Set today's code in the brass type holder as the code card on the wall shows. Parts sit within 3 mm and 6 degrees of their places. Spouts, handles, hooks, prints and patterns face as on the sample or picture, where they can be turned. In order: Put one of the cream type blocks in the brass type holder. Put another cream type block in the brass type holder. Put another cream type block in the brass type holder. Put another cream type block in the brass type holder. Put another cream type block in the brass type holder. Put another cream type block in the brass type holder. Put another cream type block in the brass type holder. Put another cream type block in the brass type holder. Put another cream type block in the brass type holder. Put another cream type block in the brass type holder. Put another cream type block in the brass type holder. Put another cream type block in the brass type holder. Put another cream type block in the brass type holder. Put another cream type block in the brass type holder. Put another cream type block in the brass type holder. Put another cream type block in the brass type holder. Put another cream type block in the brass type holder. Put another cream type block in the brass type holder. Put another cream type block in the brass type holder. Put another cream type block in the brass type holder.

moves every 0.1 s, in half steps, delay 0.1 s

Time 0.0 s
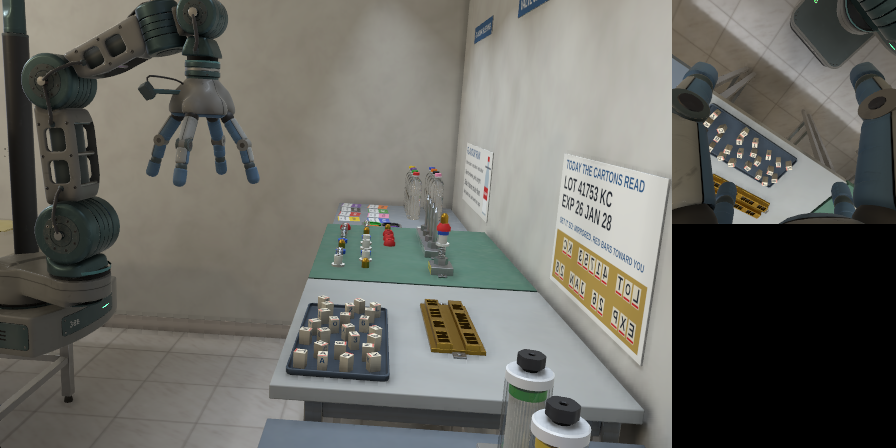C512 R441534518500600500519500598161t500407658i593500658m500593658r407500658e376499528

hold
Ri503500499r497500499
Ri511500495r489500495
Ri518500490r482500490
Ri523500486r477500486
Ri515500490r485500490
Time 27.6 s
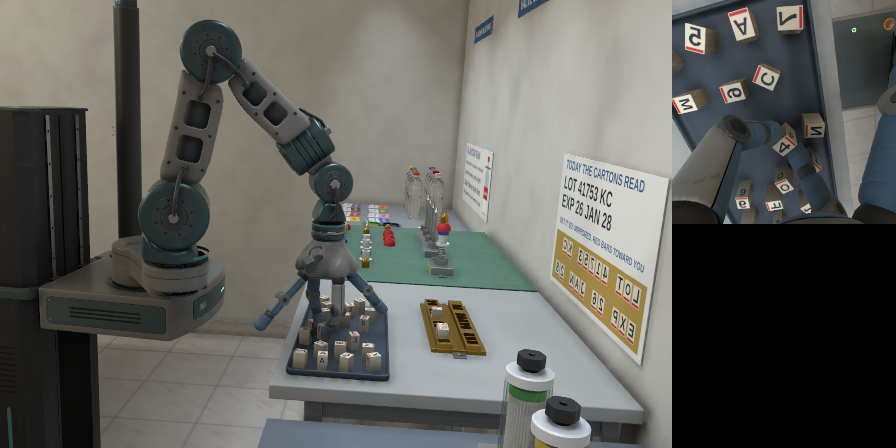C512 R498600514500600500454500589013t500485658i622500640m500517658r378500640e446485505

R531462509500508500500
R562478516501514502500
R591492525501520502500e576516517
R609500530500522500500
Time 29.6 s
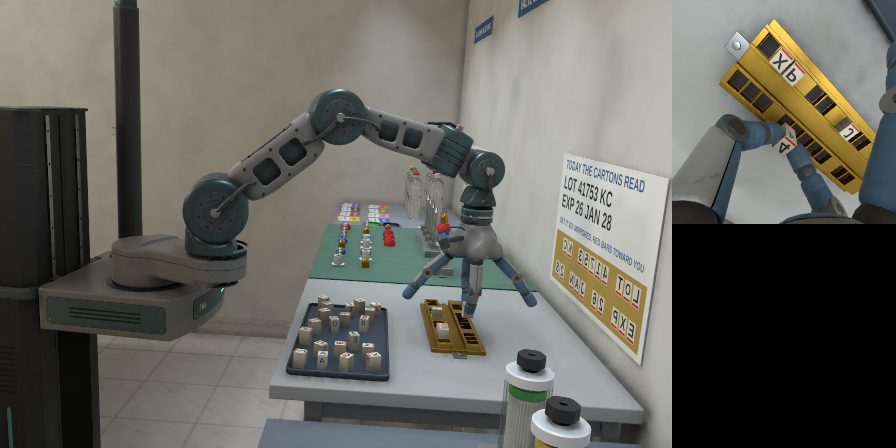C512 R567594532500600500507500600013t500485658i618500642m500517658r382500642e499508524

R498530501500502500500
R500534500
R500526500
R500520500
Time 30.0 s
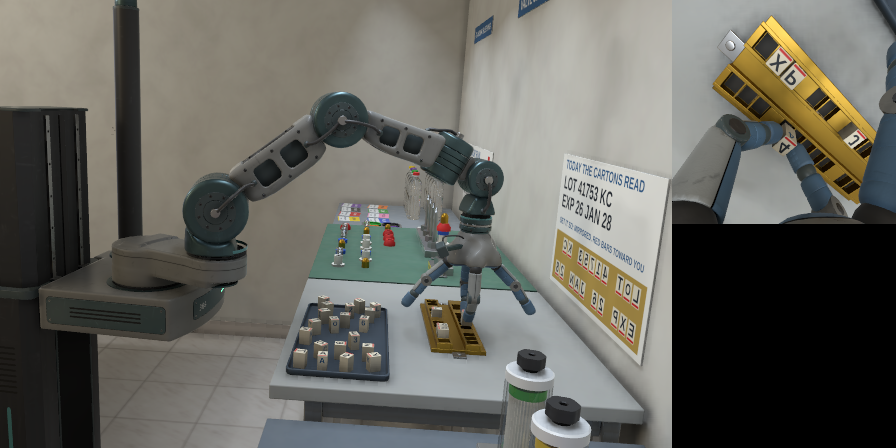C512 R567599532500600500507500600013t500485658i618500642m500517658r382500642e500510524

R500516500
R500510500
hold
hold
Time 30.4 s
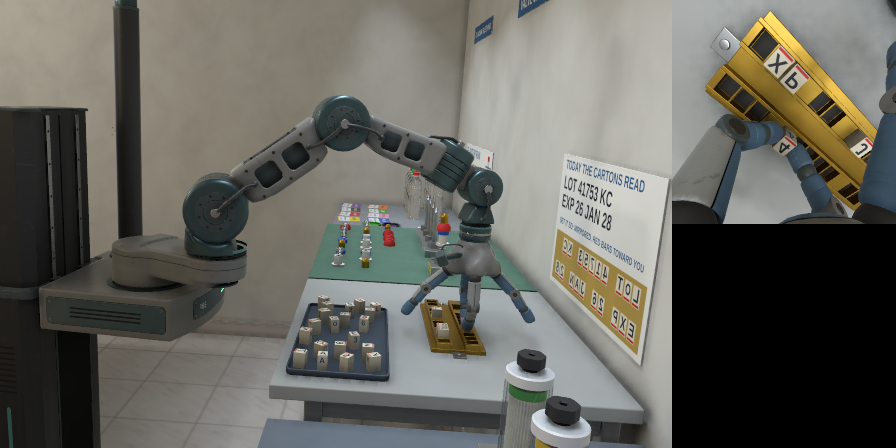C512 R567603532500600500507500600013t500485658i618500642m500517658r382500642e501511524

Rt500501500m500498499
R500498500t500501500m500501500
Rt500498500m500502500
R500496500t500496500m500504500
R500478500t500495500m500504500
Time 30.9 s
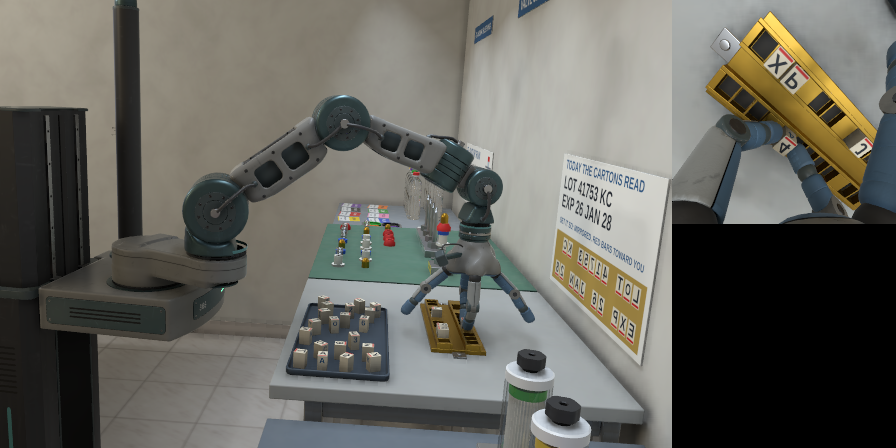C512 R567602532500600500507500600015t500484658i618500642m500518658r382500642e501511524

R496460500t500495500i502500499r498500499
R477460498500502500500t500496500i504500497m500503500r496500497
R450474499500504500500i504500497m500502499r496500497
R416488498500508500500i503500497m500501499r497500497
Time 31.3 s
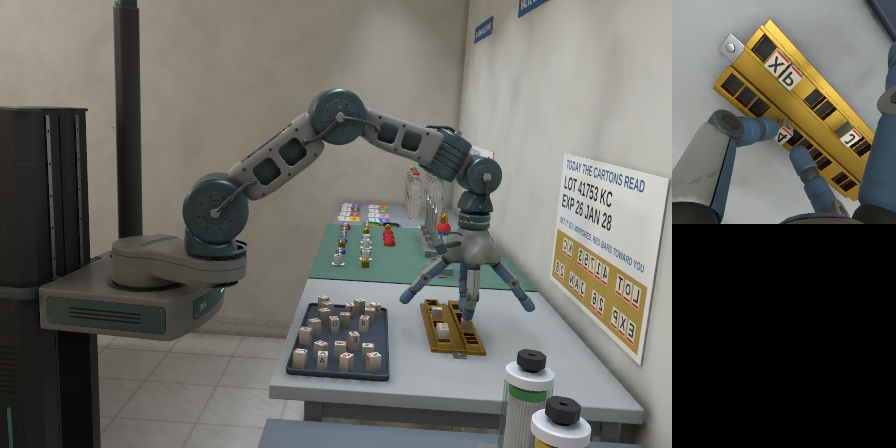C512 R565596532500600500508500600025t500479658i620500641m500522658r380500641e498507524

R389496498501512502500t500499499i502500498r498500498e418446475
R376500498501514502500e411450471
R376502498501514502500i501500499r499500499
R374506499501512502500
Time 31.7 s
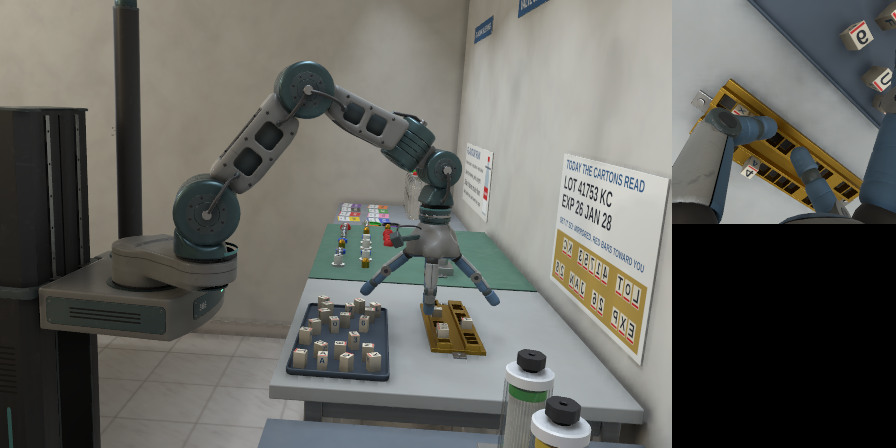C512 R545595532501600500516500599027t500477657i623500639m500523657r377500639e482496519

R378508499501512502500
R407510498501510502500
R441512499499506503500
R473510500
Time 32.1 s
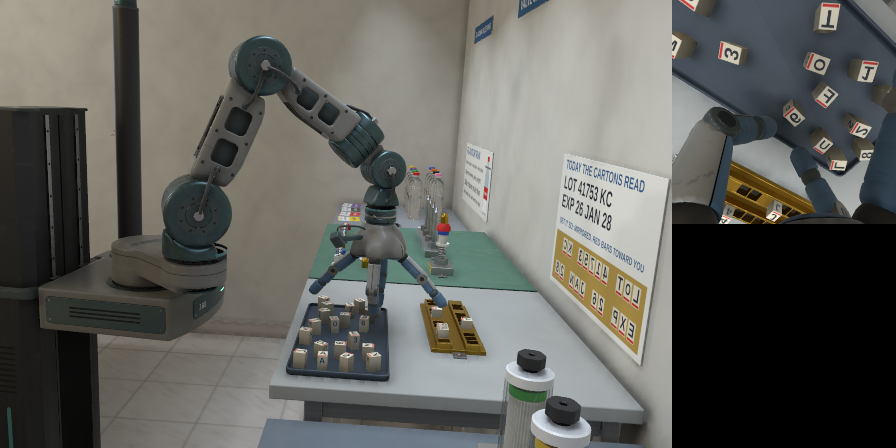C512 R521596532501600500524499597027t500477657i624500638m500523657r376500638e464488515

hold
hold
hold
hold
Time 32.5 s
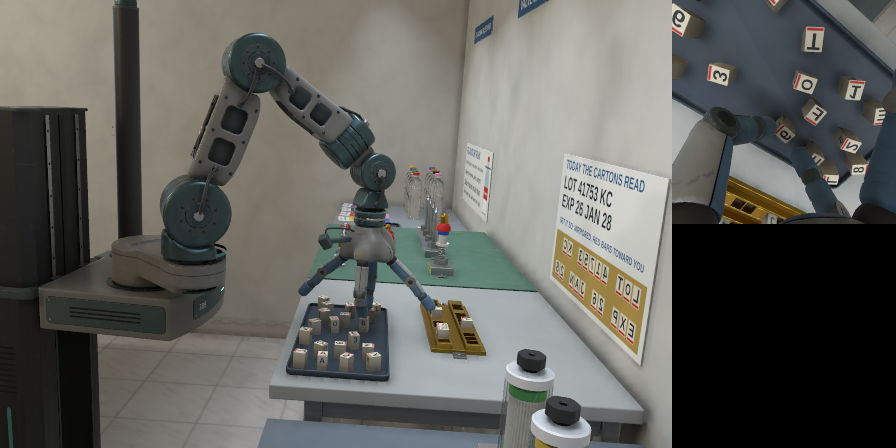C512 R517598532500600500525500597027t500477657i624500638m500523657r376500638e463488515

hold
R500512500
R500524500
R500528500
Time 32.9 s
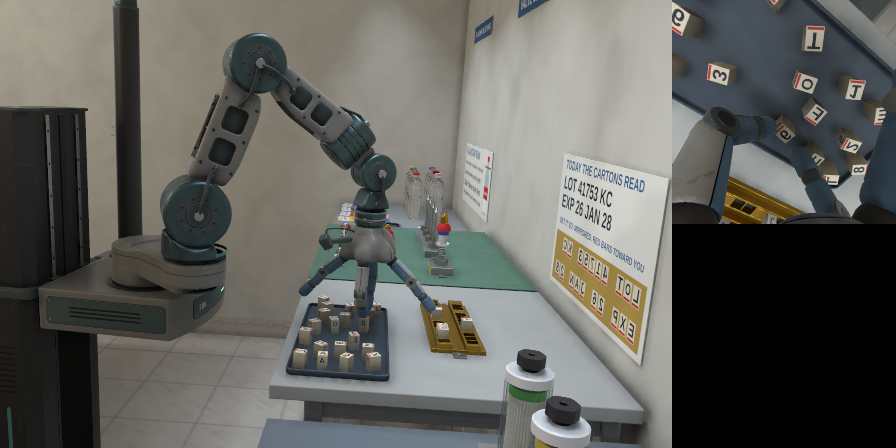C512 R517598532500600500525500597027t500477657i624500638m500523657r376500638e464488515

R500524500t500504500m500495500
R500514500
R500506500t500504500
Rt500504500m500495500
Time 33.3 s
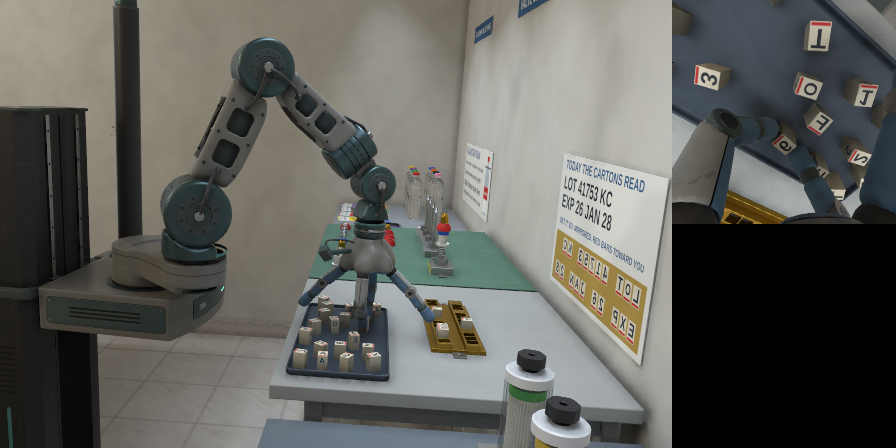C512 R517603532500600500525500597022t500480657i624500638m500520657r376500638e467489516

R500498500t500504500m500495500
R500488500t500500499m500499499
R500476500t500501499i499500502m500497498r501500502
R500458500i498500502r502500502
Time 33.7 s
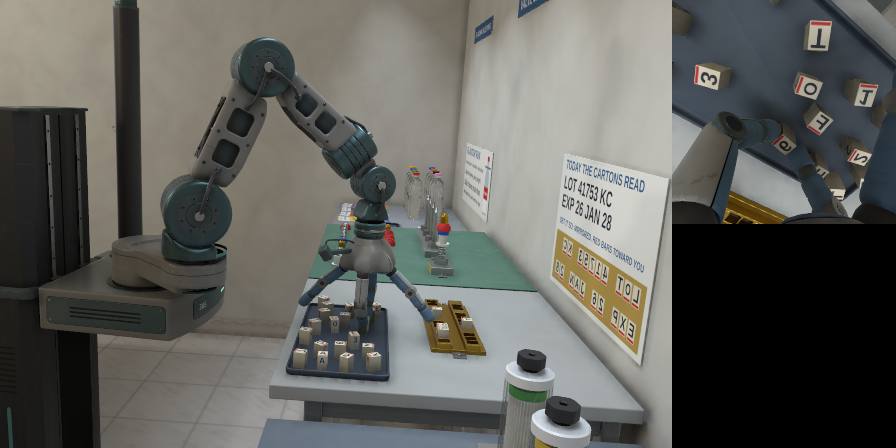C512 R517603532500600500525500597018t500482658i624500638m500518658r376500638e466489516

R504446500502504499500t500503500i496500504m500496499r504500504
R517452503500518500500i495500504r505500504
R537470506500538500500t500503499i495500504r505500504
R563488513500566500500i497500502m500496498r503500502
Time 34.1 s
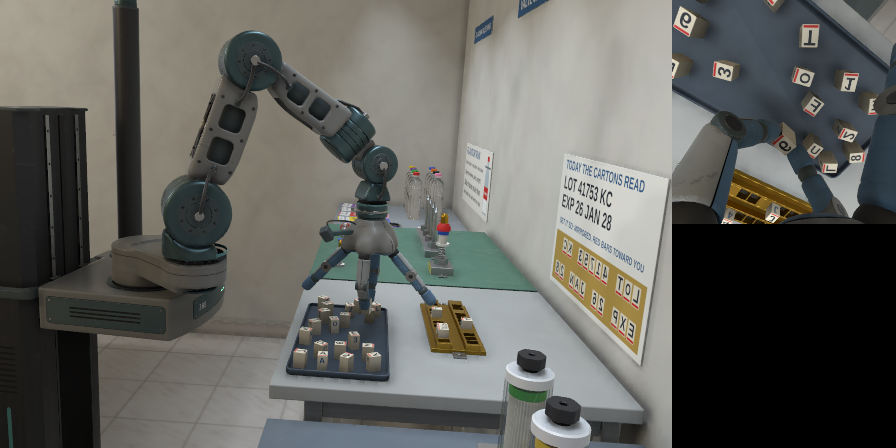C512 R519593532500600500530500595017t500482658i621500641m500518658r379500641e462487514

R583496514500588500500
R593500515500598500500
R593504515500598500500i499500501r501500501
R593506515500598500500
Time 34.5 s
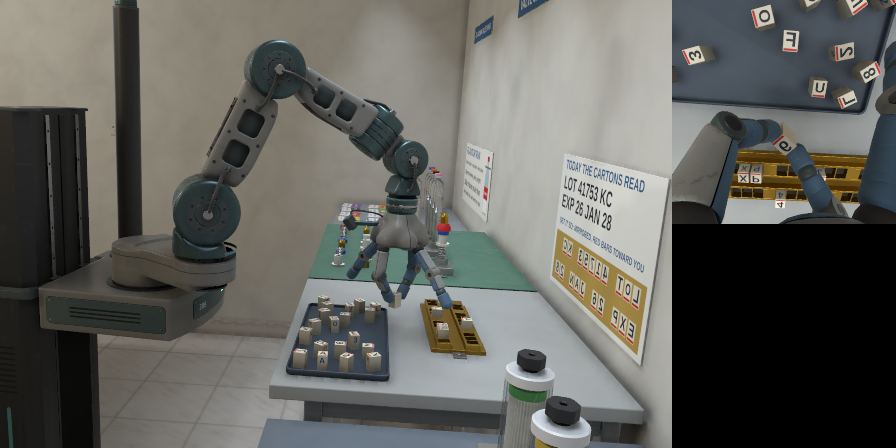C512 R534591535500600500577500563017t500482657i617500643m500518658r383500643e473491520

R590508513499596498500
R568512510499574498500
R542514508499548498500
R520510503501522497500
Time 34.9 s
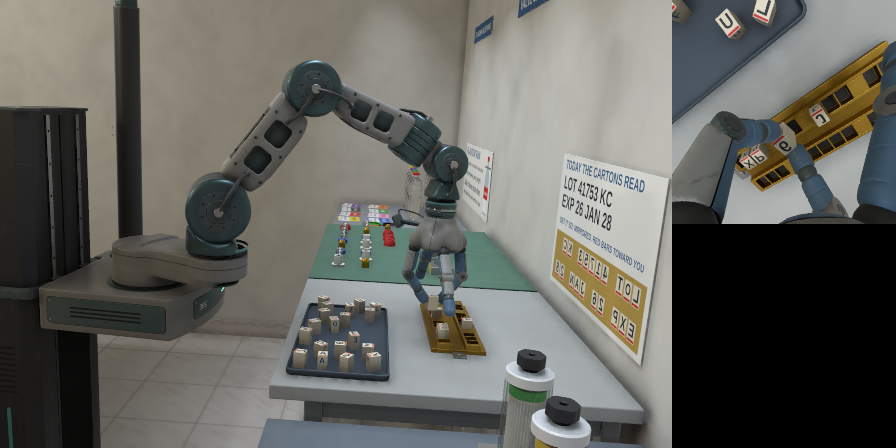C512 R552593538499600500600501503017t500482657i617500644m500518658r383500644e488497526

hold
hold
hold
hold
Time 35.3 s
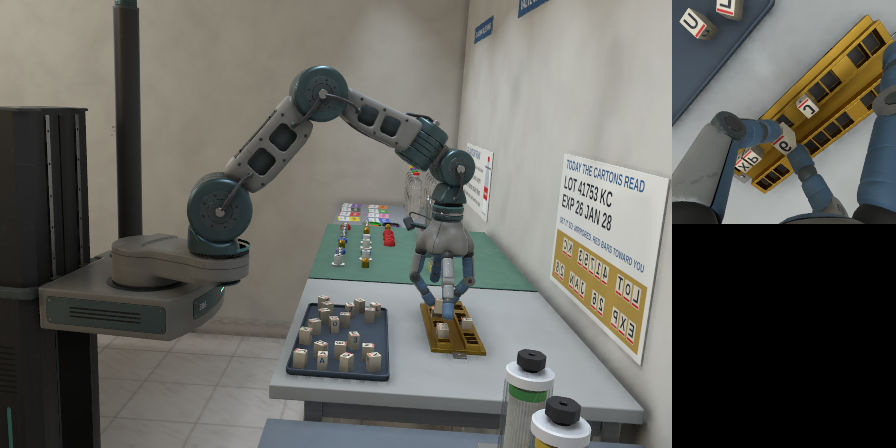C512 R555594538500600500600500493017t500482657i617500644m500518658r383500644e490499526

R500514500
R502528499500498500500
R502532499
R499526498
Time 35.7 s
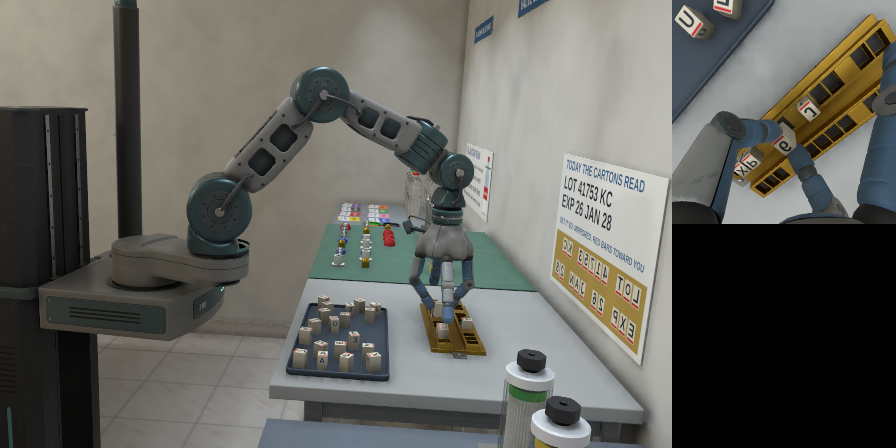C512 R555597538500600500600500494017t500482657i617500644m500518658r383500644e491500527

R497520499
R500516500e504510495
hold
R500502500
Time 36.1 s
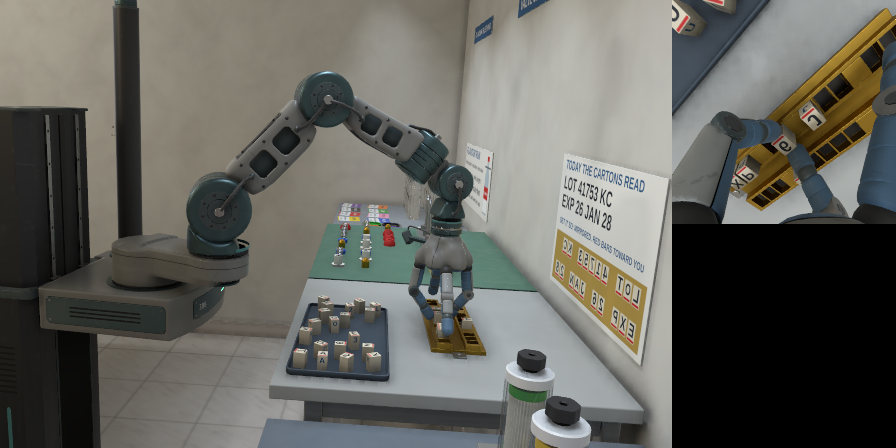C512 R555602538500600500600500495017t500482657i617500644m500518658r383500644e493501526

hold
hold
hold
Rt500501499m500498499
R500498500t500499500m500499500
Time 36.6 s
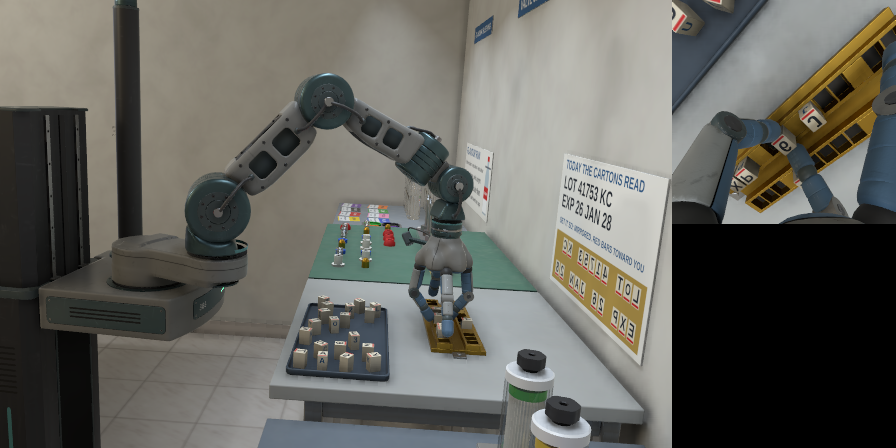C512 R555602538500600500600500495017t500482657i617500644m500518658r383500644e493502526

Rt500498500m500502500
R500494500t500496500m500504500
R500478500m500504500
R496460502500498500500t500499500i502500498m500502500r498500498
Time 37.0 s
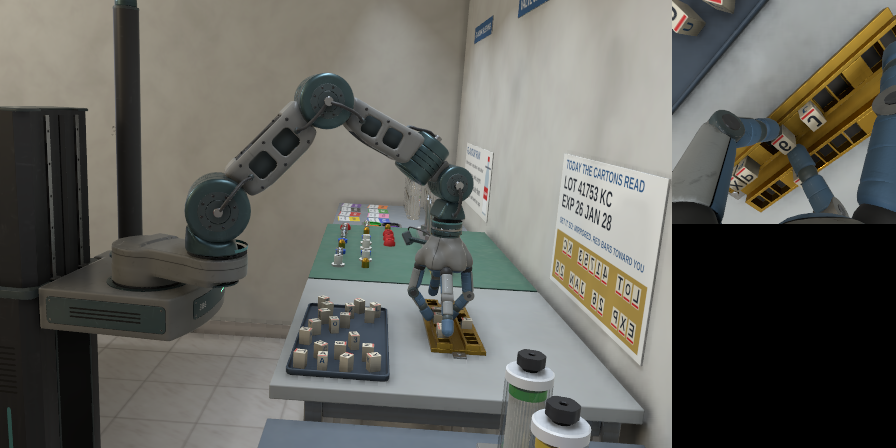C512 R555602538500600500600500495021t500480657i617500644m500519658r383500644e493502526

R480462510500490500500t500501500i505500496r495500496
R459476521500480500500i506500495r494500495
R432492534500468500500i505500496r495500496
R408498544500458500500i503500497r497500497
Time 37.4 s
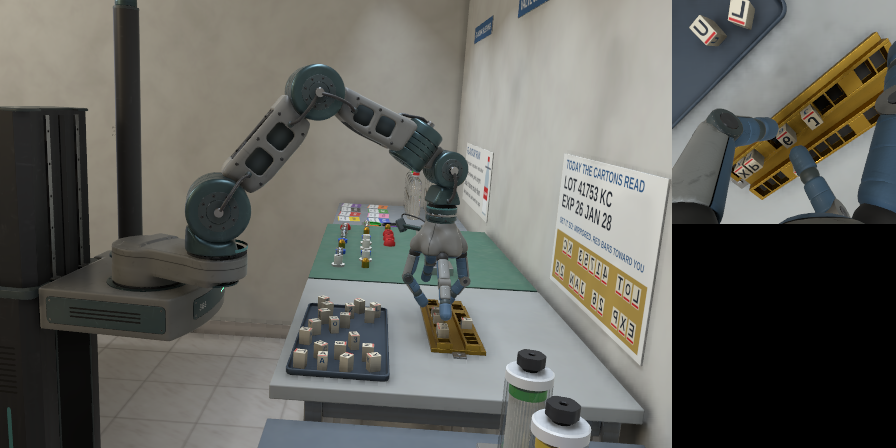C512 R551595540500600500600500502024t500479657i620500641m500522658r380500641e487497526

R397502550498452501500i502500498r498500498
R399506549498452501500
R423512539501464502500
R452516524501478502500
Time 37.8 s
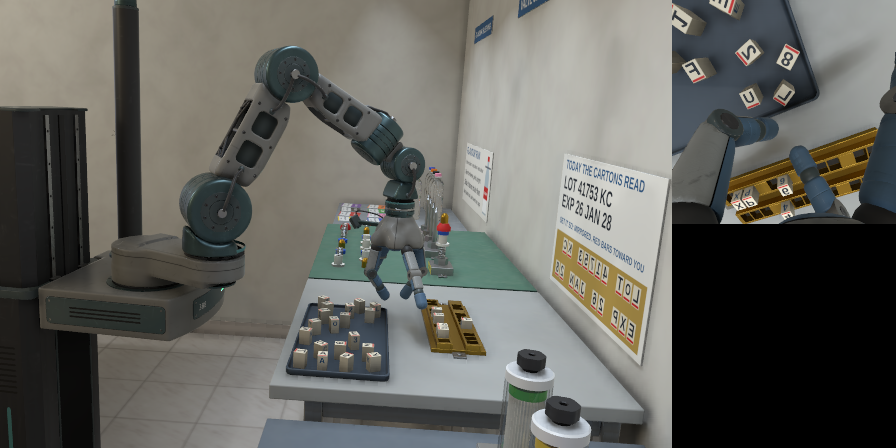C512 R531595550501600499594499534024t500479657i623500638m500522658r377500638e474491528

R479512511501490502500
hold
hold
hold
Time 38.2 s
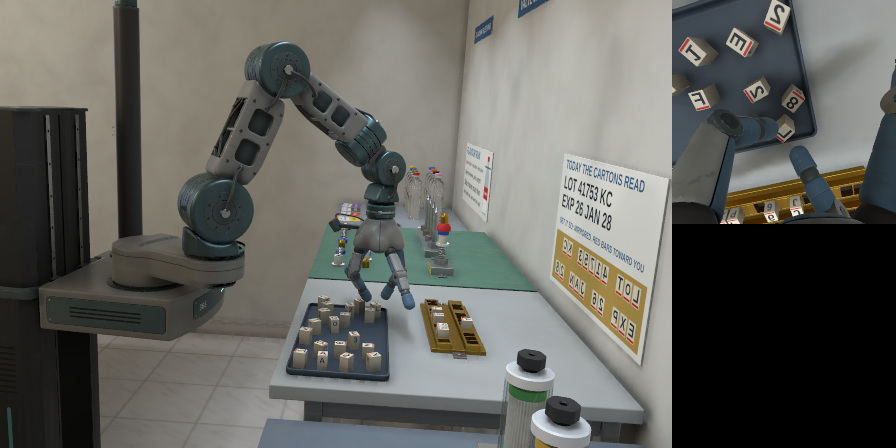C512 R524598554500600500590500544024t500479657i624500638m500522658r376500638e472489528

hold
R500512500500496500500
R500522500500494500500
R500526500
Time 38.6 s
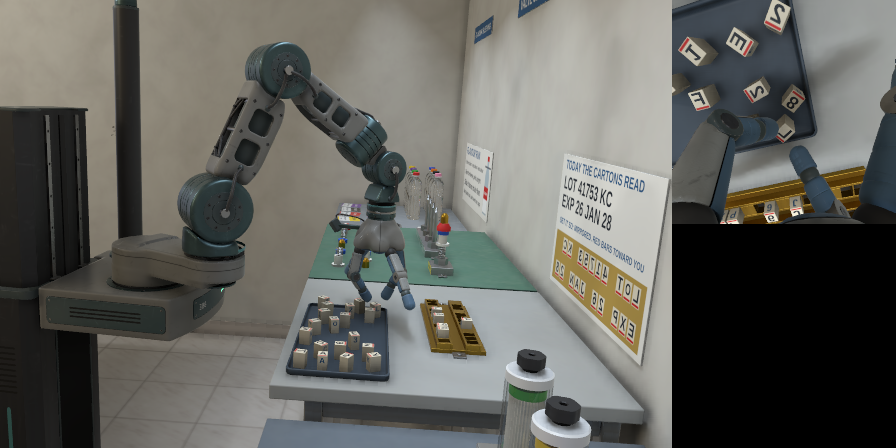C512 R524599553500600500590500544024t500479657i624500638m500522658r376500638e472490528

R500522500500498500500t500505500m500494499
R500516500
Rt500505500m500494500
Rt500505500m500495500
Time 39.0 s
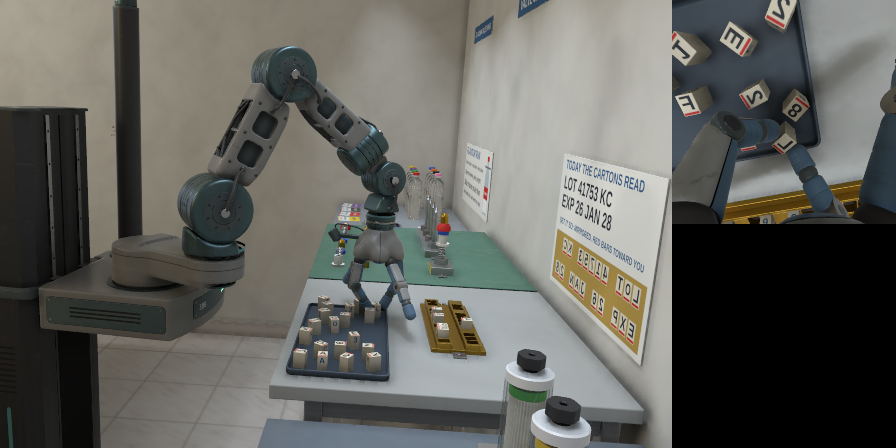C512 R524603553500600500589500546017t500483657i624500638m500518657r376500638e475491530

R500498500t500501499m500498499
R500490500t500501499i497500503m500498498r503500503
R500476500i496500504r504500503
R500456500t500503499i495500504m500497498r505500504
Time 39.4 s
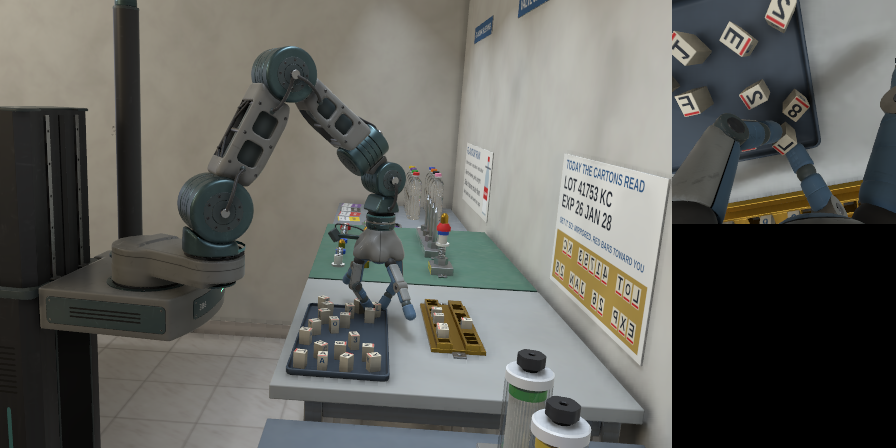C512 R524603553500600500589500546014t500484657i623500639m500516658r377500639e474491529

R501446497500504500500m500497499r504500504
R512454487500518500500
R528470475500538500500i498500502r502500502
R548486458501566502500r501500500
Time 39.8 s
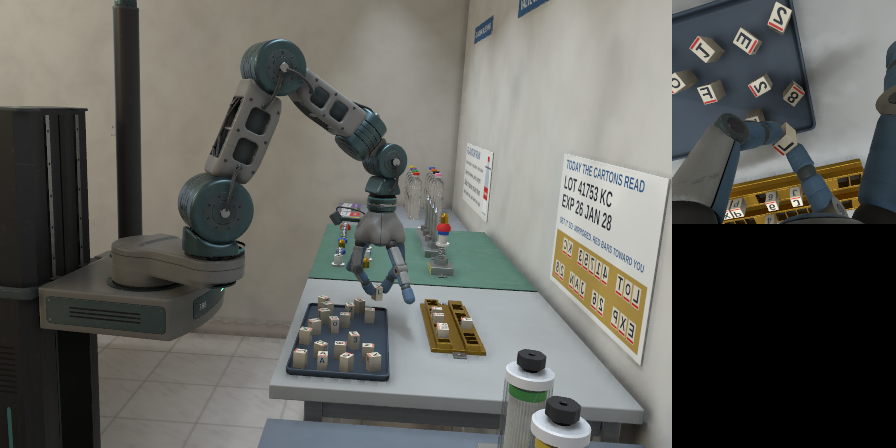C512 R525593552501600500591499542013t500485657i618500643m500517657r381500643e470488527

R561496444501588502500r499500499
R568500434500598500500r501500500e541520484
R569502433497600499500i502500499e543522483
R568502432500600500500
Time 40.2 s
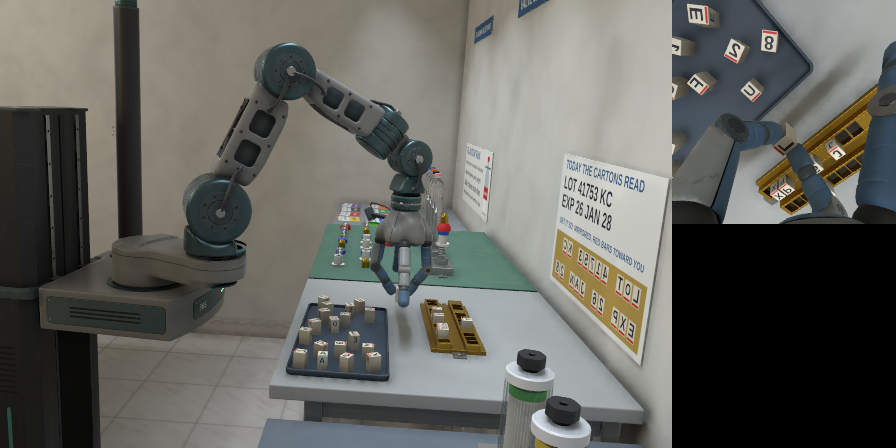C512 R537591542500600500599500485013t500485657i617500644m500517657r382500643e476491524

R568502436500600500500
R568504436499598498500
R568504436499598498500
R568506436499600498500
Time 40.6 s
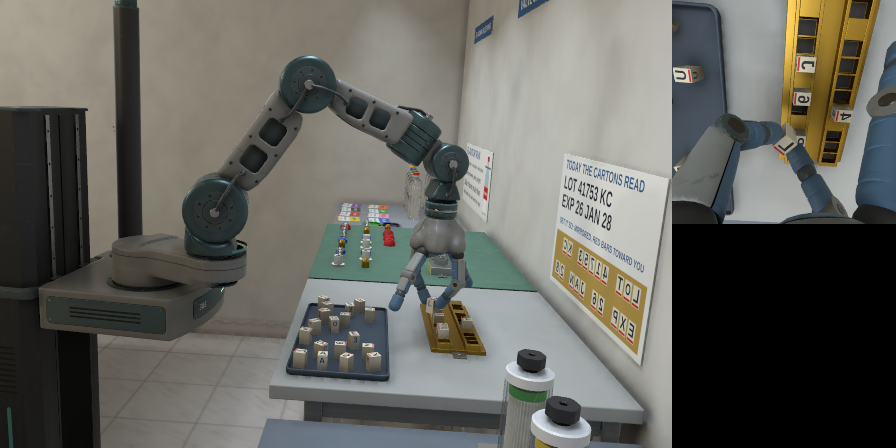C512 R551592528499600500564501423013t500485657i619500643m500517657r384500644e487496521

R565508438499596498500
R550510452499572498500
R532510470499546498500
R515506486499522498500
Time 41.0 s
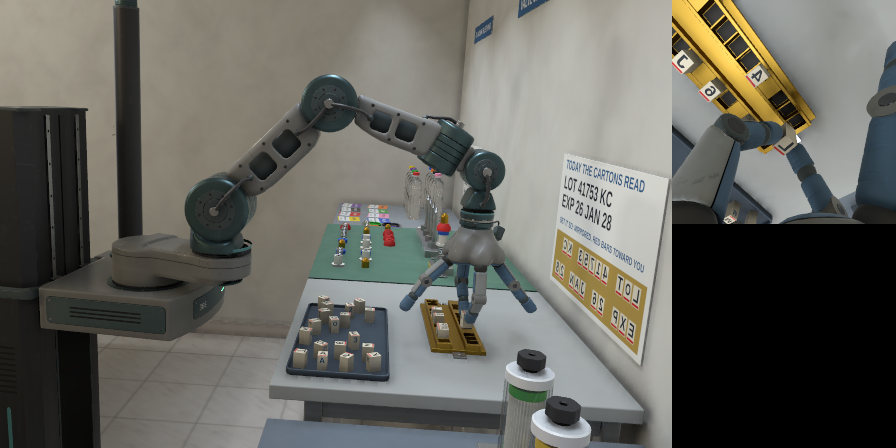C512 R564593515499600500504500400013t500485657i619500643m500517657r384500644e497503518

hold
hold
hold
R498516501
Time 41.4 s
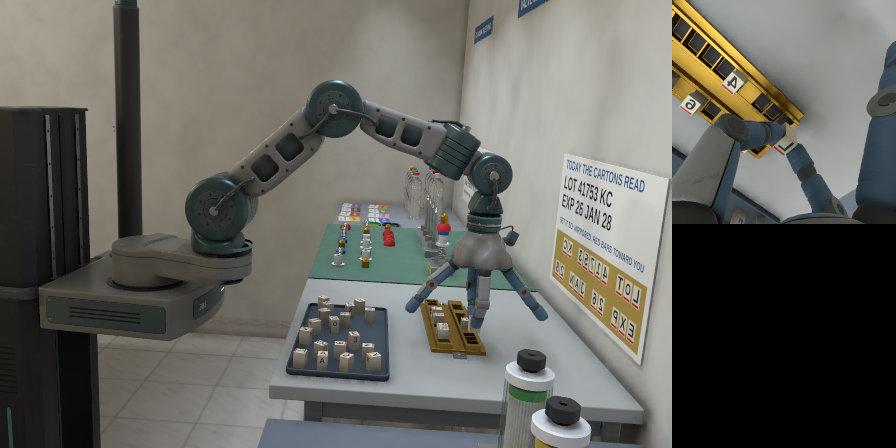C512 R566594513500600500494500400013t500485657i619500643m500517657r384500644e498505518

R498530501500498500500
R498532501
R500526500
R500520500
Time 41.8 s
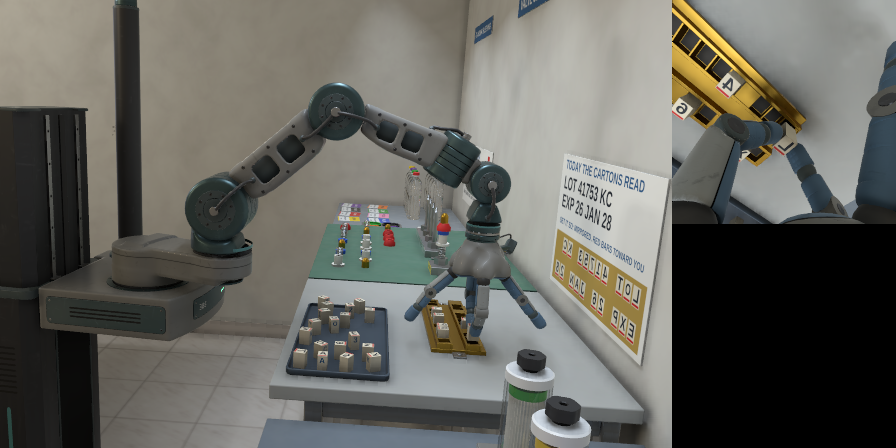C512 R566598513500600500494500400013t500485657i619500643m500517657r384500644e499506518

R500516500
R500510500
hold
hold
